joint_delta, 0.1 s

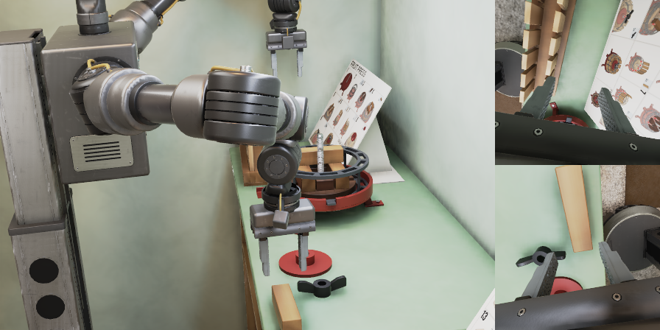R joints 108 62 -123 135 -72 -6 70, 359 -378 84, 0 0 -100, -100 0 0, 58. L joints 130 39 -133 88 -76 30 37, 552 401 272, 0 0 -100, 100 -8 0, 60. Torso joints 712. Base. Camera 141 -1444 676, 14 93 -34, 98 -17 -6

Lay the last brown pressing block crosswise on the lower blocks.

R504540488491494493477500 L500499499497499502497500 T498 B500500500
